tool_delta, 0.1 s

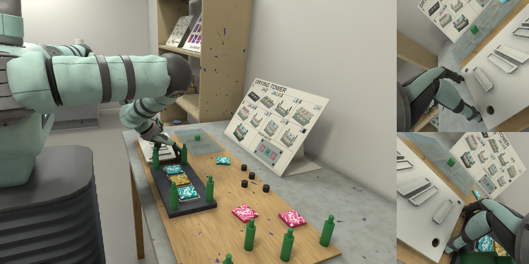R -102 419 781, 0 100 0, 96 0 29, 80, tips 12 -7 104, 20 86 105, 6 86 105. L -200 420 1033, -1 100 0, -90 0 -43, 78, tips 13 7 104, 19 -82 107, 6 -85 105. Base. Camera 450, 1 37 93, 100 -3 0

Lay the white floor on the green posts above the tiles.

R504499500500500500499t500500500i500500500m500499500 L505501500500500500501t500500500i500496499m500500500 B500500500
